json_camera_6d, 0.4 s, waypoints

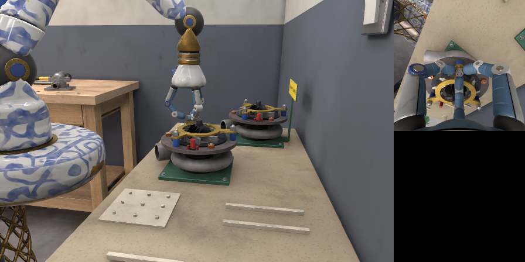R -23 -33 829, -1 96 28, 100 3 -5, 18, tips 0 -17 132, 15 8 132, -15 8 132. Base. Camera 317, 1 -96 -28
{"arm": {"position": [-0.023, -0.033, 0.829], "rotation": [0.058, -0.280, 0.958, 0.998, 0.029, -0.052], "gripper": 0.018, "thumb": [0.000, -0.017, 0.132], "index": [0.015, 0.008, 0.132], "middle": [-0.015, 0.008, 0.132]}, "base": [0.000, 0.000, 0.000]}

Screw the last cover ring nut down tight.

{"arm": {"position": [-0.022, -0.032, 0.830], "rotation": [-0.767, -0.184, 0.615, 0.642, -0.205, 0.739], "gripper": 0.018, "thumb": [0.000, -0.016, 0.132], "index": [0.014, 0.007, 0.132], "middle": [-0.014, 0.007, 0.132]}, "base": [0.000, 0.000, 0.000]}
